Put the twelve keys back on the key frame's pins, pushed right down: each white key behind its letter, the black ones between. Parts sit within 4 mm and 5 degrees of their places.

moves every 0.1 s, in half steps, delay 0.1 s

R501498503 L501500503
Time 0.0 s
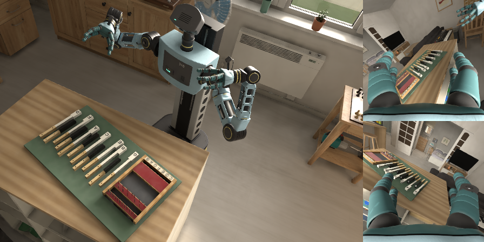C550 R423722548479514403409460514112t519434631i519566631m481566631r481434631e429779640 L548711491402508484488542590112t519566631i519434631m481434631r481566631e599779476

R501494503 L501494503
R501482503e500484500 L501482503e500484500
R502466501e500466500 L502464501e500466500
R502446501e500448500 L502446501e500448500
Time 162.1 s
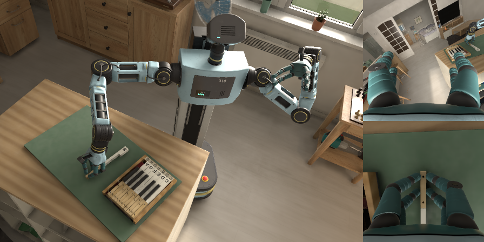C550 R436788411477593473424500565009t518487632i519512631m481512632r481487631e437725501 L632686471440508420429542557112t519566631i519434631m481434631r481566631e680754496

Rt500506500i500495500r500500499
Rt500501499i500498499m500496498r500503498
Rt500508495i500487493m500483492r500516493
Rt500516491i500475485m500472485r500528486
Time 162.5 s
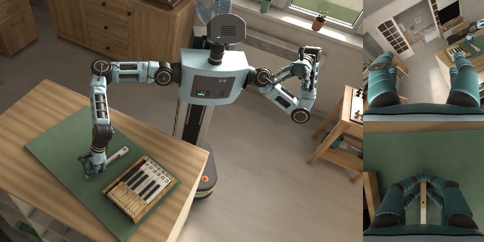C550 R436788411477593473424500565000t519494631i519508631m481513632r481486631e437725501 L632686472440508420429542557112t519566631i519434631m481434631r481566631e680754496

Rt500520488i500470479m500466478r500534479
Rt500515492i500477486m500473485r500526486
R501498503t500514492i500479487m500474486r500524487
R501492503t500514493r500524488
R501480503
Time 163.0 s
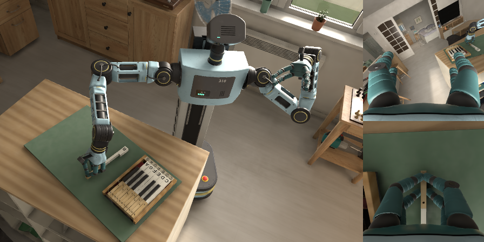C550 R436788411477593473424500565000t519494630i519506630m481511631r481489631e437725501 L632686471440508420429542557112t519566631i519434631m481434631r481566631e680754496

R499458502
R502436501
R511412493r500524487
R524404484
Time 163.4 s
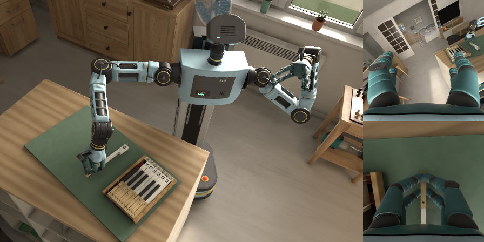C550 R436783411477593473424500565000t519494630i519506630m481511631r481489631e437723501 L632686471440508420429542557112t519566631i519434631m481434631r481566631e680754496

R547424464502500501500t500515492i500477486m500473485r500526486
R570454449502498501500t500517490i500475483m500470482r500529483
R588484433504498501500t500519489i500472481m500467480r500531481
R596498427502496501500t500520488i500471479m500466478r500533479
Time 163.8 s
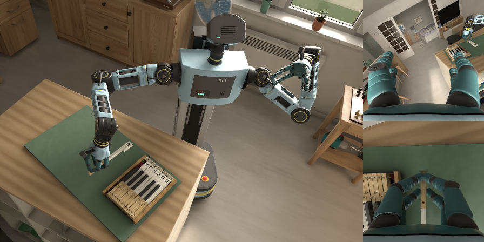C550 R443770405477594473424500565000t519494630i519506630m481511631r481489631e438735495 L632686472440508420429542557112t519566631i519434631m481434631r481566631e680754497

R592504432501496503500
R580506445
R561506460t500518490i500473483m500469481r500529482
R542506473499498502500t500516491i500476485m500472484r500527485
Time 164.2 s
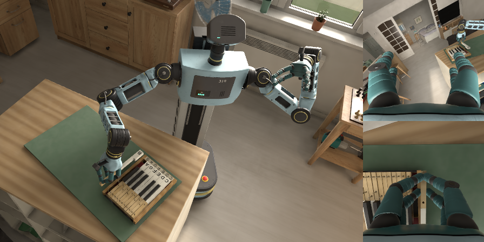C550 R457771395477594474423498563000t519494630i519506630m481511631r481489631e447747479 L632686471440508420429542557112t519566631i519434631m481434631r481566631e680754497

R524508484t500514492i500479487m500475486r500524487
R513510493
Rt500514493
hold
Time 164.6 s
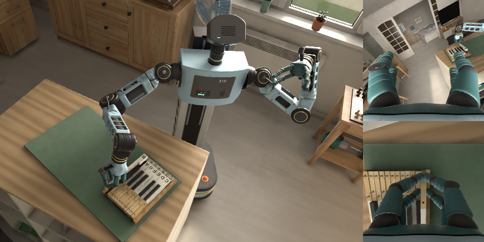C550 R461773392476594474422498563000t519494630i519506630m481511631r481489631e451749474 L632686471440508420429542557112t519566631i519434631m481434631r481566631e680754497

R499502502
hold
hold
hold
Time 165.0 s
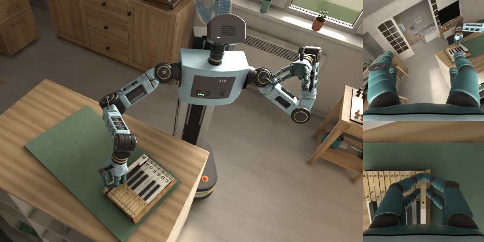C550 R461773392476594474422498563000t519494630i519506630m481511631r481489631e451749474 L632686471440508420429542557112t519566631i519434631m481434631r481566631e680754497

R499500502500498500500
R499504502
R499508502
R499512502
R499514504
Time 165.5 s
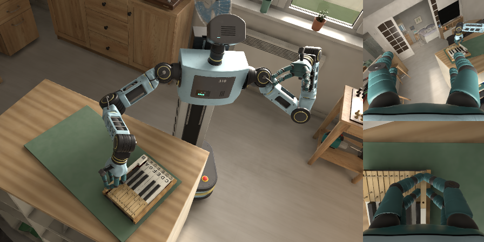C550 R461774392477593473422498562000t519494630i519506630m481511631r481489631e451749475 L632686471440508420429542557112t519566631i519434631m481434631r481566631e680754496

R499516504
R500516506497500501500
R501514504495500503500
hold
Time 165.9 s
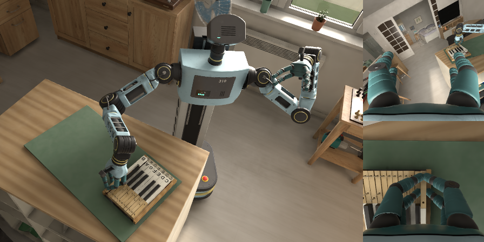C550 R461777392476593473422498562000t519494630i519506630m481511631r481489631e451750475 L632686471440508420429542557112t519566631i519434631m481434631r481566631e680754497

R499504504
hold
Rt500515492i500477486m500473485r500526486
Rt500517490i500474483m500470482r500529483
Rt500519489i500472481m500468480r500532480
